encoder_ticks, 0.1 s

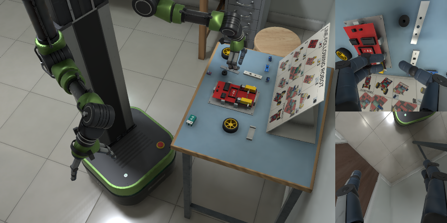R joints 12 -7 109 -41 -98 -99, 395 -359 981, 0 0 -100, 17 99 0, 126, tips 0 -75 146, 12 74 147, -12 74 147. L joints 28 -7 95 -24 -70 -98, 419 403 889, 26 -19 -95, -16 96 -23, 28, tips 0 23 129, 12 -21 130, -12 -22 131. Torso joints 806. Base. Camera 1031 -566 2059, -45 40 -80, 71 71 -5
2183,1965,3291,1587,936,920,126,0,-75,146,12,74,147,-12,74,147,2367,1967,3123,1780,1252,937,28,0,23,129,12,-21,130,-12,-22,131,806,0,0,2048

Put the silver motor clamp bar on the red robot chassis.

2183,1965,3291,1587,936,920,126,0,-75,146,12,74,147,-12,74,147,2421,1953,3133,1846,1215,1077,28,0,23,129,12,-21,130,-12,-22,130,806,0,0,2048
